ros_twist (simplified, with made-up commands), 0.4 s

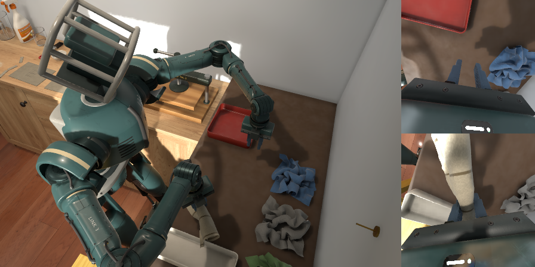R 372 -79 110, 13 12 -98, 70 69 18, 24. L 487 236 111, 1 1 -100, 100 -5 1, 30. Base. Camera 529 -540 1017, -21 63 -75, 95 33 1

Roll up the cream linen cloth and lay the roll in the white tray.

right_twist: {linear: {x: 0.004, y: -0.060, z: 0.006}, angular: {x: 0.20, y: -0.19, z: 0.44}}
right_gripper: {position: 0.015}
left_twist: {linear: {x: 0.000, y: 0.000, z: 0.000}, angular: {x: 0.00, y: 0.00, z: 0.00}}
left_gripper: {position: 0.030}
cmd_vel: {linear: {x: 0.000, y: 0.000}, angular: {z: 0.000}}
